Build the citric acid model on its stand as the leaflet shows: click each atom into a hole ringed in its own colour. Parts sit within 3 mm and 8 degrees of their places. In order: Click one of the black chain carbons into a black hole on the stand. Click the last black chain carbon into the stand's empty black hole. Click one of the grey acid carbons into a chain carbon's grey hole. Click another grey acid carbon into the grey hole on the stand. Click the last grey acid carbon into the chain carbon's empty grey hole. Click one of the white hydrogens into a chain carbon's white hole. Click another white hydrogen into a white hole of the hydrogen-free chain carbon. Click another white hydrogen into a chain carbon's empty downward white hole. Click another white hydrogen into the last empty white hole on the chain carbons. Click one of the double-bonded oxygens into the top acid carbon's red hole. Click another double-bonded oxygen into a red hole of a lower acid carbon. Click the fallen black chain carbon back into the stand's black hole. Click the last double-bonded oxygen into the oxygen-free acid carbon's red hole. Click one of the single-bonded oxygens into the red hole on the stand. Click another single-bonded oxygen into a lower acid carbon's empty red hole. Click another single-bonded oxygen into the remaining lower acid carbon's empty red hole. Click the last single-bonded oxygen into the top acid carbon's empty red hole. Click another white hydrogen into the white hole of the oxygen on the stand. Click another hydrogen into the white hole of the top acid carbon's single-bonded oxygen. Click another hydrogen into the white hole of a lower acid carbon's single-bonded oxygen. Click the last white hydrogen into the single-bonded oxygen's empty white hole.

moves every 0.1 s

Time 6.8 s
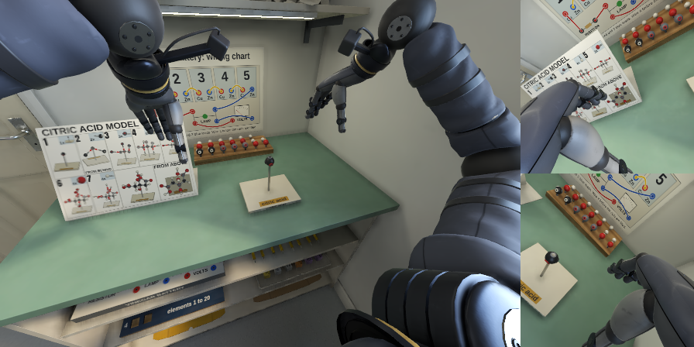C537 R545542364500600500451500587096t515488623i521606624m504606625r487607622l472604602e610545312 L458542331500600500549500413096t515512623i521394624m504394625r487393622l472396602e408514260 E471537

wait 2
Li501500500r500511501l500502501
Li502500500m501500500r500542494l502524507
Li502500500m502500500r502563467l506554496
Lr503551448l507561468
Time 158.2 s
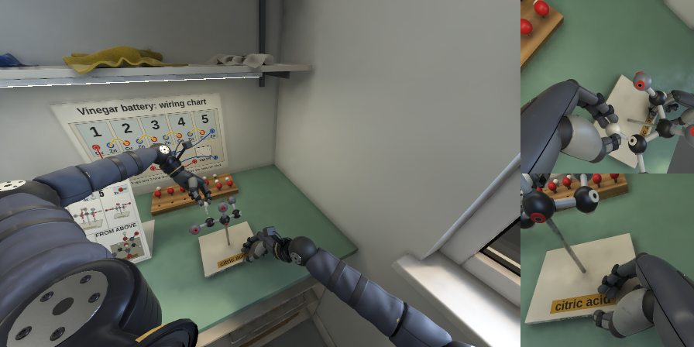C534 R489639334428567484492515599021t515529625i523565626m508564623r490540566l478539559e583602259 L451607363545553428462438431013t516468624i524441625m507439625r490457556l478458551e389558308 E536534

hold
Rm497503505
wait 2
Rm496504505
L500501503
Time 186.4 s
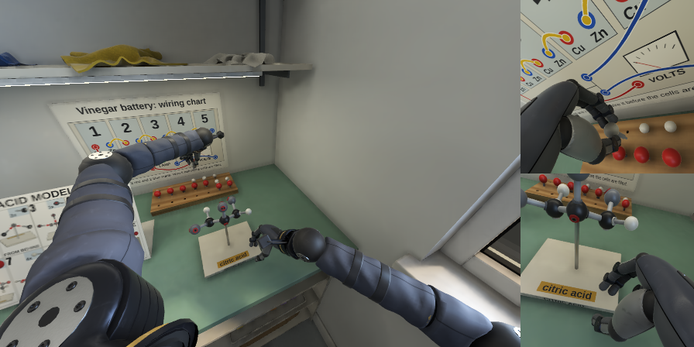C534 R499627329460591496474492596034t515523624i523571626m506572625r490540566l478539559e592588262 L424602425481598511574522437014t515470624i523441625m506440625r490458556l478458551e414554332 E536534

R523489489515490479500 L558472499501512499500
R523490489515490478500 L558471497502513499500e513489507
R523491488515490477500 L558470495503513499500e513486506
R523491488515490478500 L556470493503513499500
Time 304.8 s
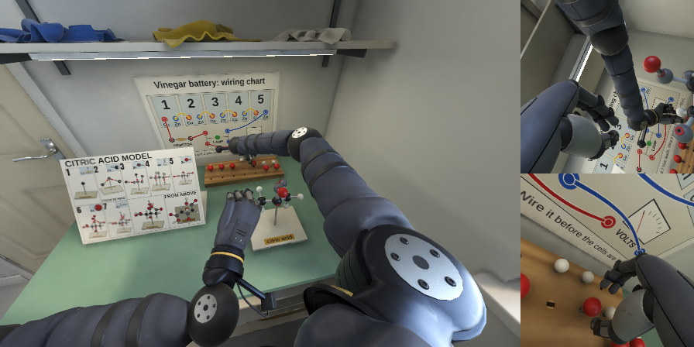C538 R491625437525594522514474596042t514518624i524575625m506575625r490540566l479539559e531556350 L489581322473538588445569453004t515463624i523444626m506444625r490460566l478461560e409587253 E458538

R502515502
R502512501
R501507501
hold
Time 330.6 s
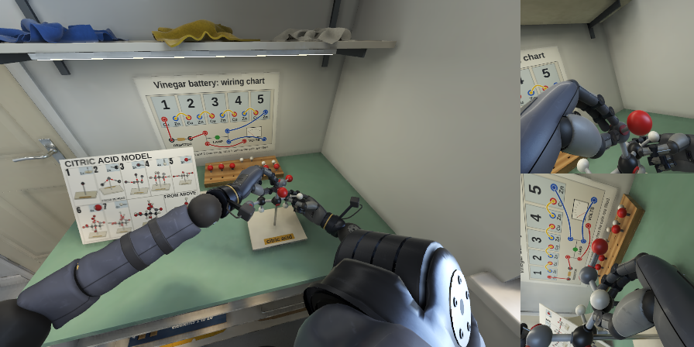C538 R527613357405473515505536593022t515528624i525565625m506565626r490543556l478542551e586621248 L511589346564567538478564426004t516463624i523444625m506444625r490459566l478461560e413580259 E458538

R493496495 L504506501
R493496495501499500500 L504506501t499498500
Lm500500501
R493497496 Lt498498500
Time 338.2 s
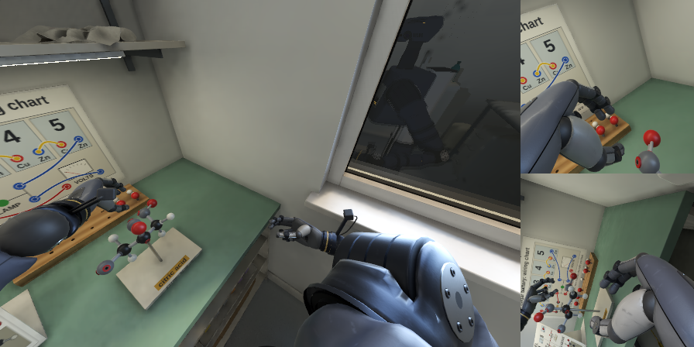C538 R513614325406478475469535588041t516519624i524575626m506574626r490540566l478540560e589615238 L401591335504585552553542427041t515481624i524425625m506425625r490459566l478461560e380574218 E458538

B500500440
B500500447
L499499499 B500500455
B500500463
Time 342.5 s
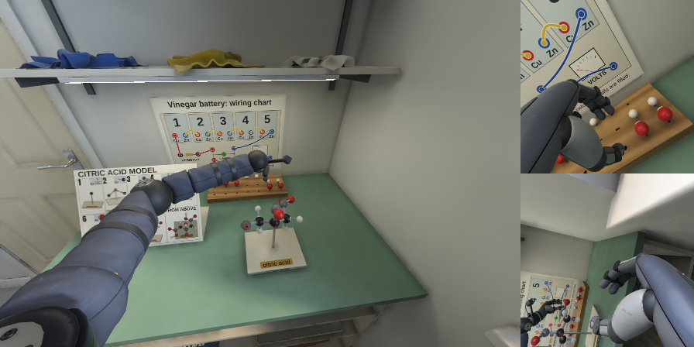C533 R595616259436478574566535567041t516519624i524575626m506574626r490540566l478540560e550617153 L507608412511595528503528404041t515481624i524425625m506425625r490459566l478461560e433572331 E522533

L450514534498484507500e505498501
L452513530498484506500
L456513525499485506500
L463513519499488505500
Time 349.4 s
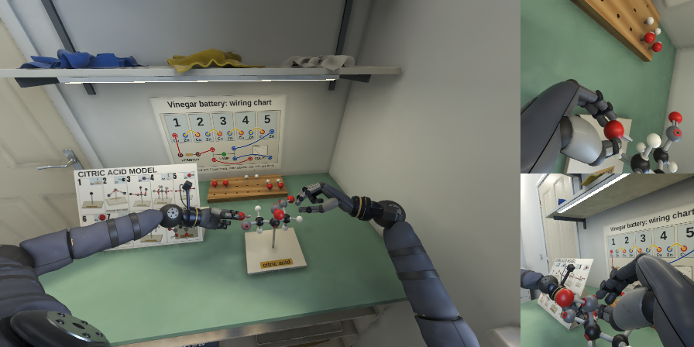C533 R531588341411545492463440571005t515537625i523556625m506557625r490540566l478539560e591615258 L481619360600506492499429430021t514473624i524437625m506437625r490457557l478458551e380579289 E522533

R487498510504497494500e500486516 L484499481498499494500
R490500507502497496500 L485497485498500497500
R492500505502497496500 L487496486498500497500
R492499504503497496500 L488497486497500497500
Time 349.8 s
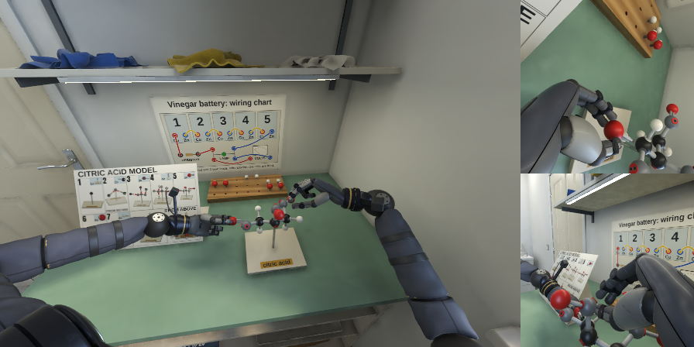C533 R527588345415552489454439565005t515537625i523556625m506557625r490540566l478539560e590609264 L474618353600498493494427432021t514473624i524437625m506437625r490457557l478458551e376574282 E522533

R490502503502498497500 L486496486497501498500
R489504501 L485493485497502499500
R490505500501500499500 L488493486497502500500e494502480
L499494490e497504488
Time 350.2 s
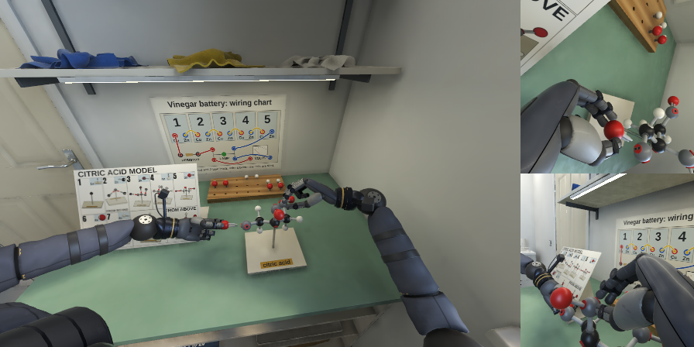C533 R522590346417555489451439563005t515537625i523556625m506557625r490540566l478539560e588609266 L469615346600497492492424435021t514473624i524437625m506437625r490457557l478458551e373572275 E522533

R499501500 L507495495i500503500r500500499e500503498
L506498498e500501500
Lt501492498m500504499e500500500
Lt501493498i499502499r500500501l501500501
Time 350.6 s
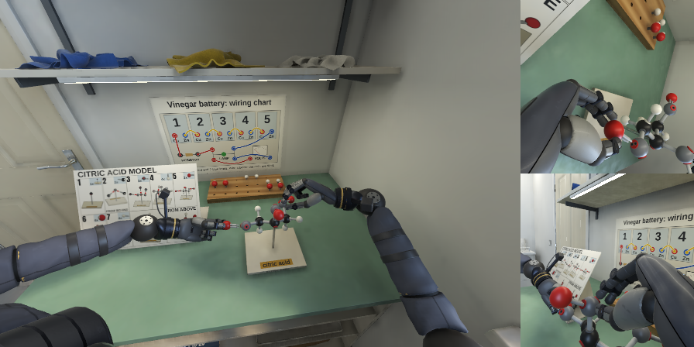C533 R522590346417555489451439563005t515537625i523556625m506557625r490540566l478539560e587609266 L470615345600497492492424435021t515473624i524436625m506436625r490457556l478458551e373572274 E522533

hold
Lr500501502
Lt500493499l500501501
R496502499 L502499499499500499500
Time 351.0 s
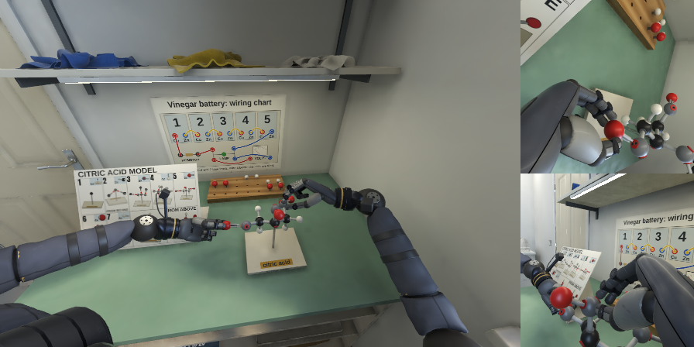C533 R522590346417555489451439563005t515537625i523556625m506557625r490540566l478539560e587609266 L470615345600497492492424436021t515473624i524436625m506437625r490458558l478459552e373572274 E522533

R491504498 L504499498498499498500e500505498
R490505497 L504499498498499498500e501506499
R492504498 L504498499e501504500
R496502499 L504498499e501501501
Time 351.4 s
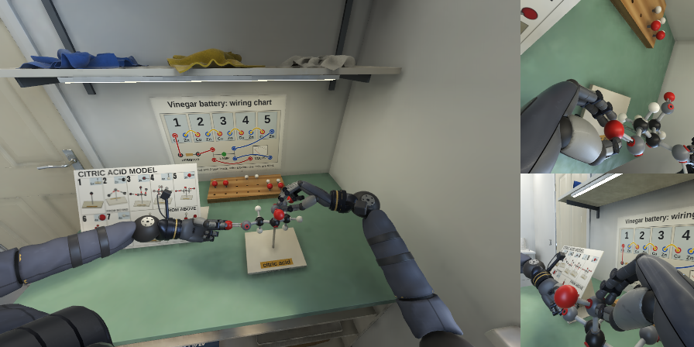C533 R518591345417555489452439563005t515537625i523556625m506556625r490540566l478539560e586611266 L472614345600494492491423437021t515473625i524436625m506437625r490458558l478459552e373574274 E522533

L504499499e500498502
L504499499e500497503
L504499499e500499502
Rm500500501 Le500498502
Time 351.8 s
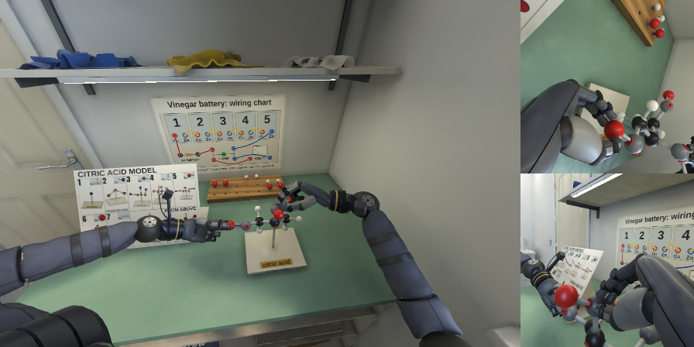C533 R518592345417555489452439563005t515537625i523556625m506556625r490540566l478539560e586611265 L474613344600494493491423437021t515473625i524436625m506436625r490458558l478459552e373573275 E522533

hold
hold
R497503499 L502499499
R495504499 L504498498501499500500t501487497i500505499m499507498r500500501l501500501
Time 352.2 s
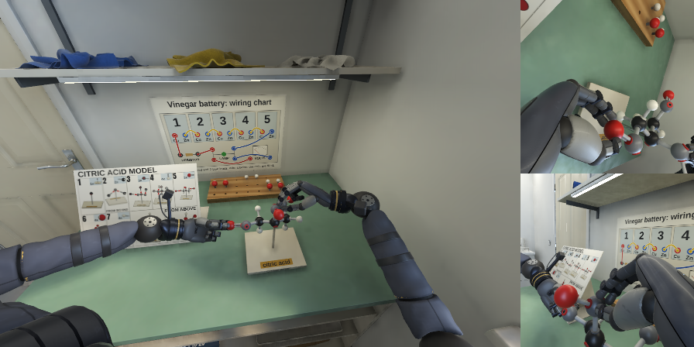C533 R518591345417555490452439563005t515537625i523556625m506556625r490540566l478539560e586611265 L474613344600494493491423437021t515473625i524436625m506437625r490458558l478459553e373572275 E522533

R494505499 L506497498t501480494i499509498m499510496
R494506498 L507497498501500499500t502472490i498513496m499514494r500500499l500499500
L507498497t503469488i498515495m500516493r500499498l500499499
Rm501501502 Lt504468487m500516493l500499498
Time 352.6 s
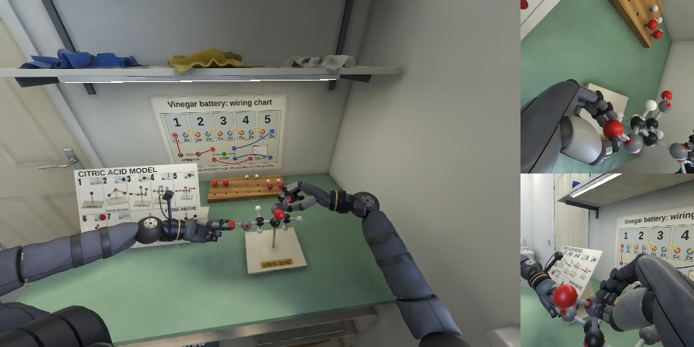C533 R518592345417555490452439563005t516536625i523556625m506556625r490540566l478539560e586611265 L475613344600494494491424436019t515471624i524437625m506437625r490458557l478459552e373573275 E522533

Rt499502499 Lr500499498
Li497515495
R493505497t498502499m500502502
R493508497 L508497497
R492511497499498500500 L509496496
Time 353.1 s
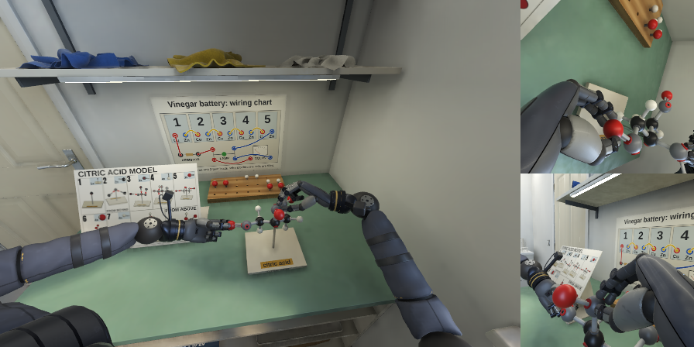C533 R518592346417555490452439563005t516536624i523556625m506556625r490540566l478539560e586611265 L475613344600494494491424436019t515470624i525436625m506437625r490457556l478458551e373573275 E522533

R490513497t498503500 L510496496
R489513497 L511495495
R489514497t499506499i500496499m500498500r500500499
Rt500507498m500496499r500500497l501501498 L511496496
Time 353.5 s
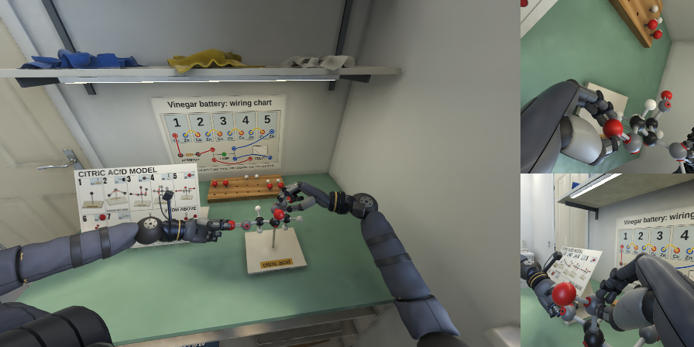C533 R518593346416554490453438563006t516537625i524557626m506558625r490540566l478539560e585611266 L475613344600494494492424436019t515470624i525436625m506436625r490457556l478458551e373572275 E522533

R489513497
Rr500500497l501501497
Rr500500497
R490510497t499505498r500500497l500500498 L508497497
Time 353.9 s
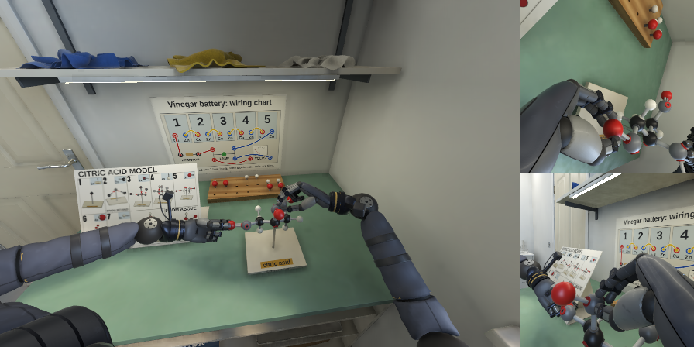C533 R518593346416554490453438563006t517537625i525557626m507558626r490540563l479540557e585611265 L475613344600494494492424436019t515470624i525436625m506436625r490457556l478458551e373572275 E522533

R492508497t499504499i499496499m500497499l500500498 L506498498
R493506498r500501498l500501498 L504498499
R495504498t499506498i498495498m499496498 L501499499
R497503498 L499500500
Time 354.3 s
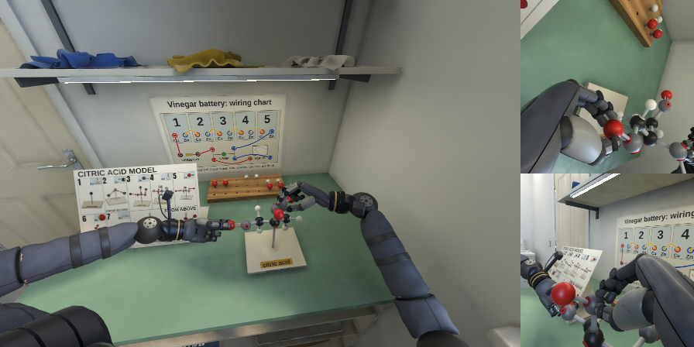C533 R518593346417554489452439563006t517537624i524557626m506558626r490541560l479541554e585611266 L474613344600494493491424436019t515470624i525436625m506436625r490457556l478458551e373573274 E522533

R498501499r499501499l500500499 L497501501
R499501499
hold
R498501500r500500501l500500501
Rr500499502
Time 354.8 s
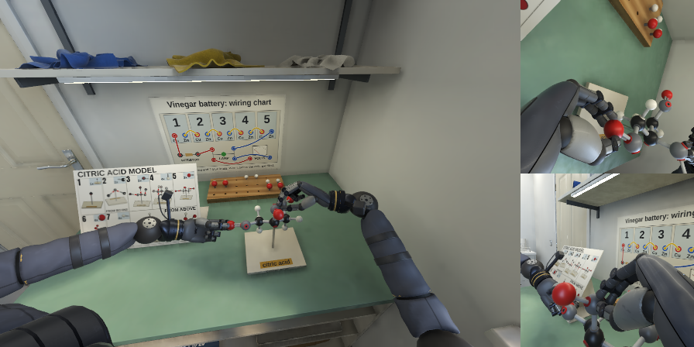C533 R518592346417554488451439563000t515540623i523556625m506554624r490542560l478541554e585611266 L474613344600494493491424436018t515470624i524437625m506437626r490457556l478458551e373574274 E522533

Rl501499502 Lt503476491i498511496m500512494
R501498499 Lt501492498i499504499m500504498
R503495498 L499500500t500501500i500499500m500499500
R502495498 Lt500502500i500498500m500498500
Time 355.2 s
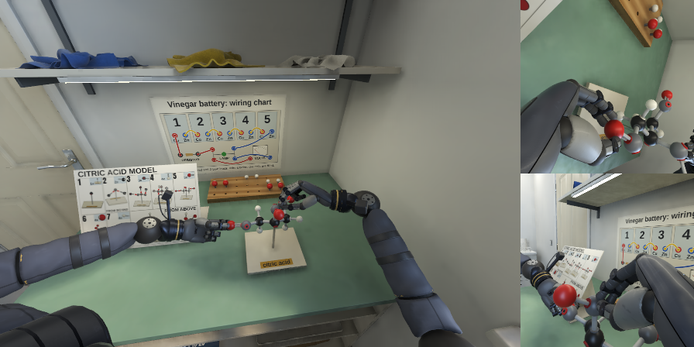C533 R519591345417555488451439563000t516542623i523553624m506554624r490541561l479540555e586610266 L474613344600494493491424436021t515472624i525435625m506435626r490457556l478458551e373574274 E522533

Rt499495502i501503501m501502502r500500502l500500502 Lt500503500i500497500m500497500
Lt500504500i500496500m500496500
Rr500500502 Lt500507500i500493500m500492500r500502503l501502502
Rr500500502l500500502 Li499494500r500503504l501503503
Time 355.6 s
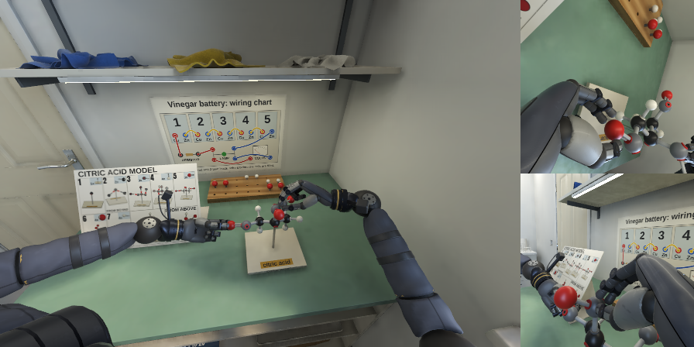C533 R519591345417555488451439563004t515538624i524556625m507556626r490541563l478540557e586610266 L474613344600494493491424436033t515477624i525429625m506429626r490458558l479460552e373574274 E522533

Rr500500502 Lr500501505l500502505
Rr500500502 Lr500501503
R504498500l501500501 L495500500l500500503
R511494501501500501500r500499501 L485501501r500500502
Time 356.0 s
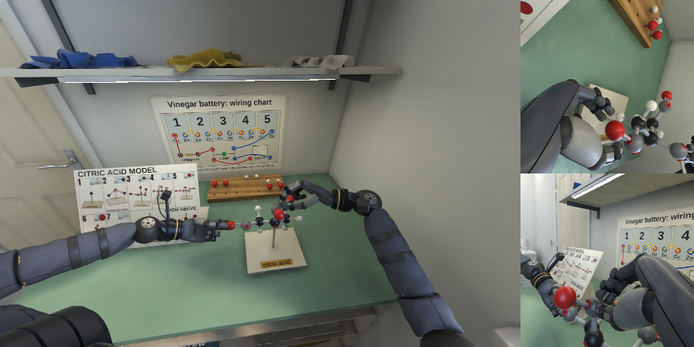C533 R520590345417555488451439563004t515537625i524556625m507556626r490541565l479539559e586610266 L472613344600494493491424436038t515480624i524427625m506426626r490460562l478461557e373574273 E522533

R517489499503500504500 L481500503503501501500r500500502l501500502
R520487494505499508500 L486497507508504502500
R522487489506498511500 L496492512514508504500t500501500i500498500m501499499r500500502l500500502
R523487486507497513500e503509488 L506485517520511506500r500500502
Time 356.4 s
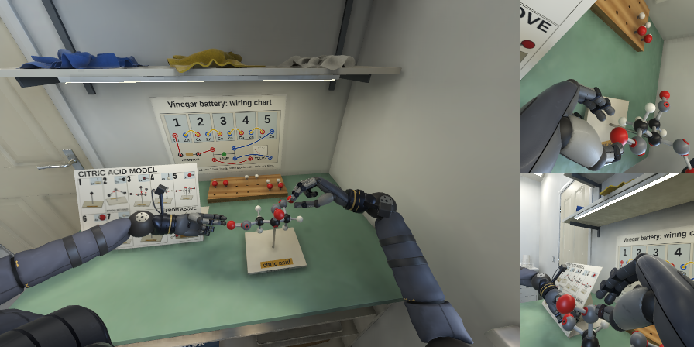C533 R529584342411544491459429557004t515537625i524556625m507556626r490540566l479539559e588612264 L468611348599500484488434426039t514480624i524426625m506426625r490460564l479461559e374578271 E522533

R521487486507497513500e508506488 L513482518523513509500m500499500r500500502l500500501
R517490488506498511500e507505490 L516482515524514512500
R512493491504498508500e502505494 L514485513524514514500
R506496493503498505500e499503497 L511488511524512516500
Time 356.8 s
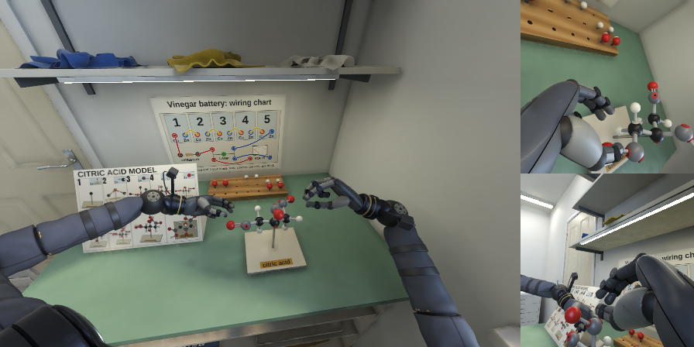C533 R535580337406532491468419550004t515537625i524556625m507556626r490540566l479539559e590614259 L473605354591526469480461410040t514480624i524425625m506425625r490460566l479461559e376573283 E522533

R502498497502499503500 L508491512525511516500
R501499499 L506494513525511517500
L505498516524510518500
L504500520523509519500
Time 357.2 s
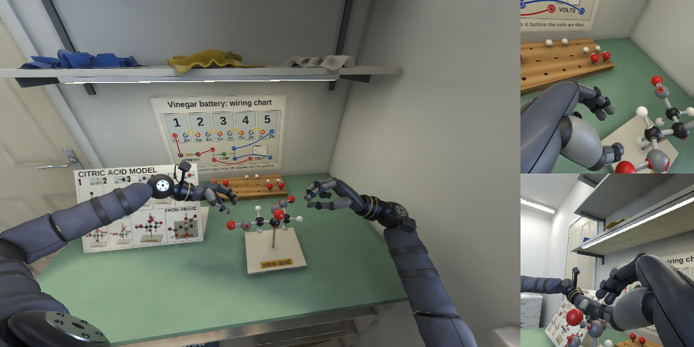C533 R536579337405530491469418548004t515537625i524556625m507556626r490540566l479539559e590615259 L475605360574560471472489405040t514481624i524425625m506425625r490460566l479461559e379574289 E522533

L503503523522508520500
L502504526522507522500
L501506529522506523500
L499507531521505524500
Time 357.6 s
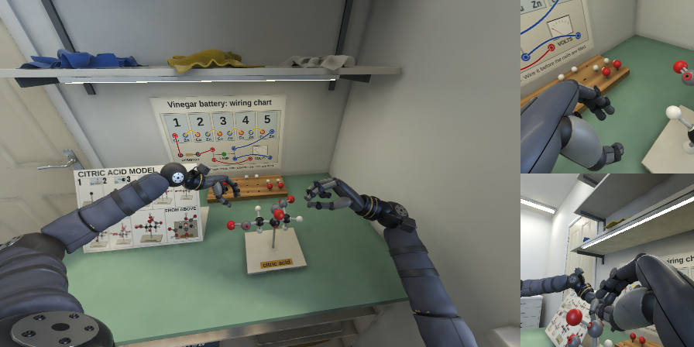C533 R536579337405530491469418548004t515537625i524556625m507556626r490540566l479539559e590615259 L475608373547587488462508408040t514481624i524425625m506425625r490460566l479461559e387582297 E522533

L497508534519505525500
L496509536518504525500
L496510538518504526500
L495511538517503527500
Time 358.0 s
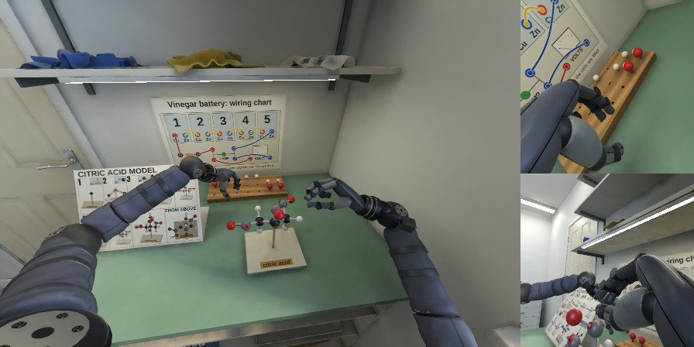C533 R536579337405530491469418548004t515537625i524556625m507556626r490540566l479539559e590615259 L472613389511599512451515414040t514481624i524425625m506425625r490460566l479461559e397586307 E522533

L494511539516502527500
L494511539516502528500
L494511538515502529500
L494511537514502529500
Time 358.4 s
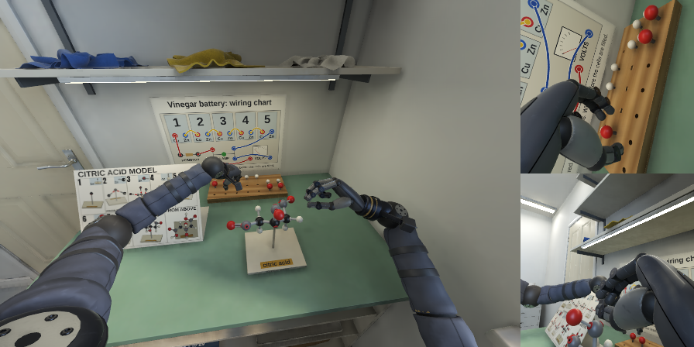C533 R536579337405530491469418548004t515537625i524556625m507556626r490540566l479539559e590615259 L468617405476592531443512418040t514481624i524425625m506425625r490460566l479461559e409588316 E522533

L494511536513502528500
L495511534512502527500
L495511529511501524500
L495511523509501521500
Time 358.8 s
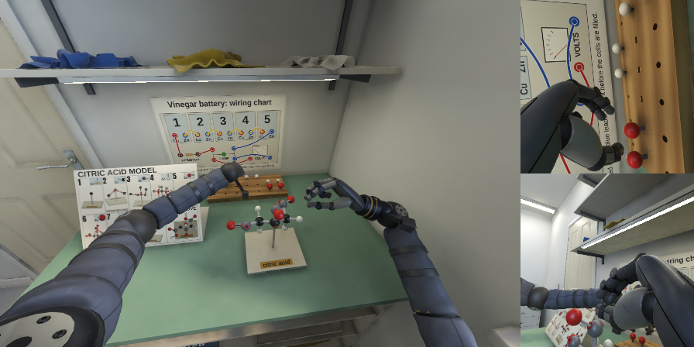C533 R536579337405530491469418548004t515537625i524556625m507556626r490540566l479539559e589615259 L464620422441566547439501421040t514481624i524425625m506425625r490460566l479461559e421589322 E522533

L494511517506501517500
L494510512504500513500
L496508507503500508500
L499505503
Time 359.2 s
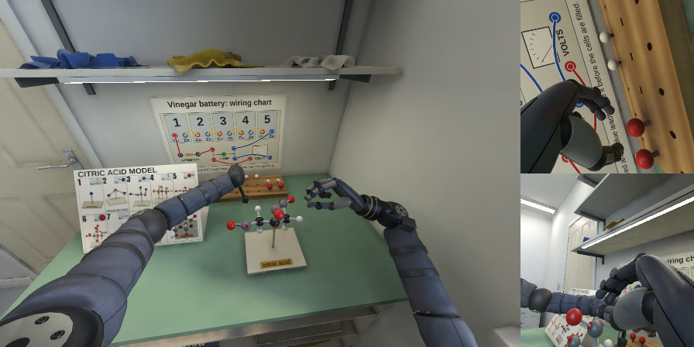C533 R536579337405530491469418548004t515537625i524556625m507556626r490540566l479539559e590615259 L462623426432553550439495421040t514481624i524425625m506425625r490460566l479461559e427591324 E522533

L499502500
hold
hold
hold
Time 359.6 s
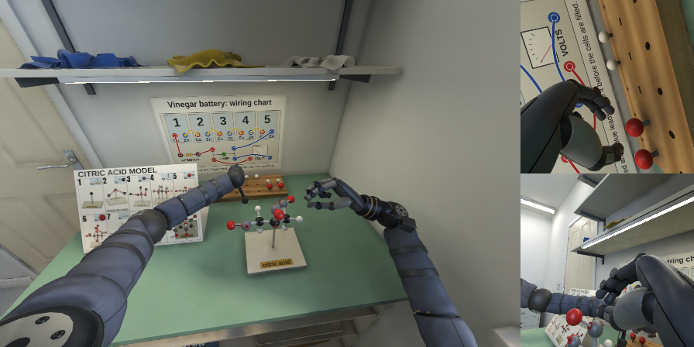C533 R536579337405530491469418548004t515537625i524556625m507556626r490540566l479539559e590615259 L462623427432553551438495421040t514481624i524425625m506425625r490460566l479461559e427591323 E522533

L496508503500497500500
L493516507500494501500
L493518507500494500500
L494515506500497500500
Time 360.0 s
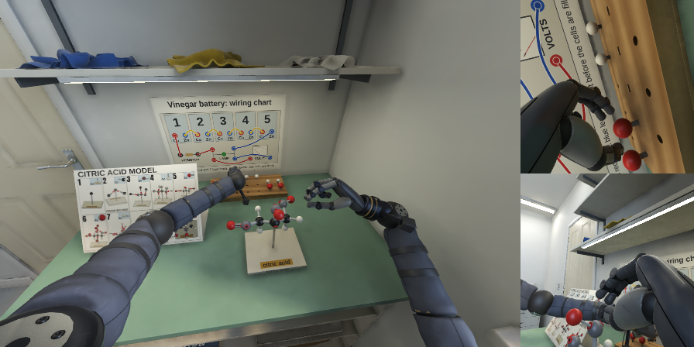C533 R536580337405530491469418548004t515537625i524556625m507556626r490540566l479539559e589615259 L459629429428552545444495417040t514481624i524425625m506425625r490460566l479461559e431592324 E522533

L493513505
L493511504
L496506502
hold
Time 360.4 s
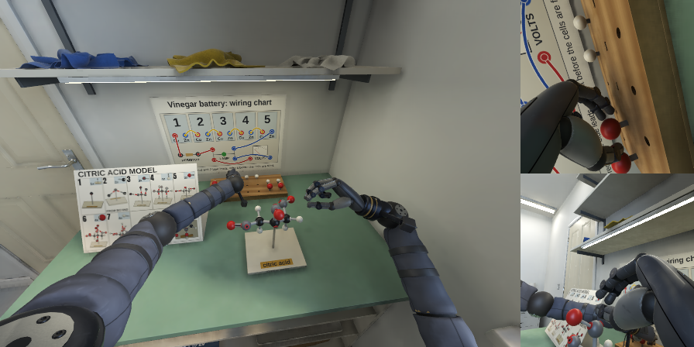C533 R536579337405530491469418548004t515537625i524556625m507556626r490540566l479539559e590615259 L457633430428552545444495417040t514481624i524425625m506425625r490460566l479461559e433593324 E522533

hold
Lt501495500i500505500m500505500
hold
Li500505500m500505500
L500500500t500497500i500505500m500505500
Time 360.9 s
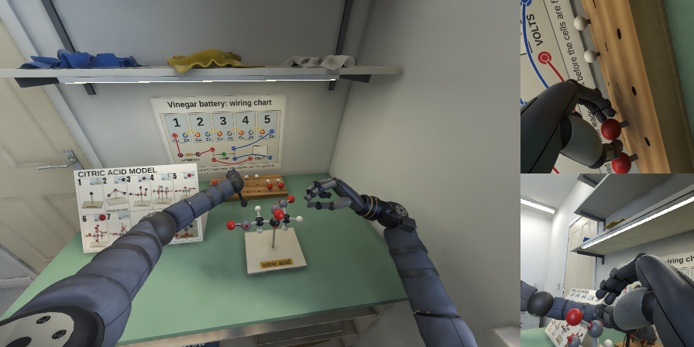C533 R536579337405530491469418548004t515537625i524556625m507556626r490540566l479539559e590615259 L457633430428552545444495417031t515476624i524430625m506430625r490460566l479461559e433593324 E522533

Lt500497500i500505500m500505500
Li500505500m500505500
Lt499500500i500505500m500503500
Lt500501500i500505500m500500499
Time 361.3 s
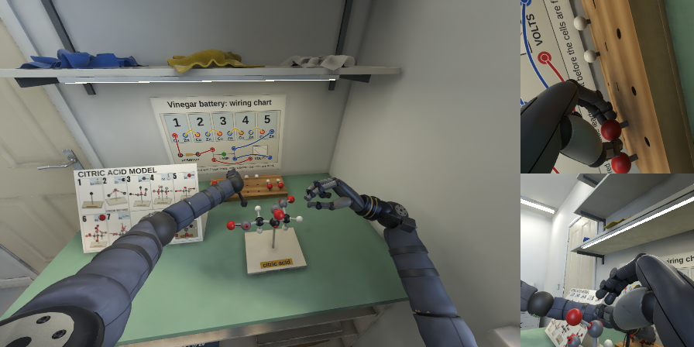C533 R536579337405530491469418548004t515537625i524556625m507556626r490540566l479539559e590615259 L457633430428552545444495417025t515475624i524435626m506434626r490460566l479461559e433593324 E522533

Lt500497500i500501500m500502499
Lt501491499i499501499m500504499r500500498l500500498
Lt501492498r500500497l501500497
Lt500495499m500503499
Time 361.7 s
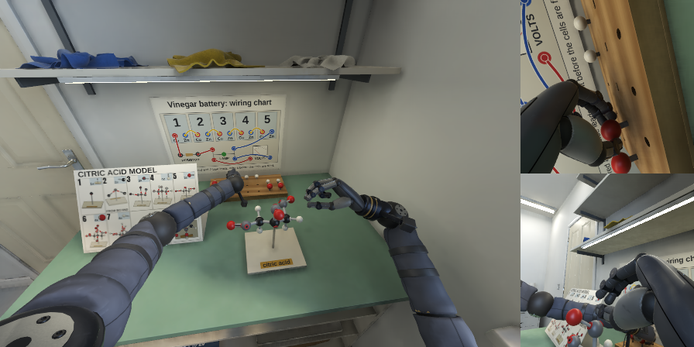C533 R536579337405530491469418548004t515537625i524556625m507556626r490540566l479539559e590615259 L457633430428552545444495417023t515474624i523435625m506435625r490460564l479461558e433593324 E522533

Lt500495499i500503499r500500497l501499497
Lr500500497
Ll500500498
Lt500494499r499499498l500499498
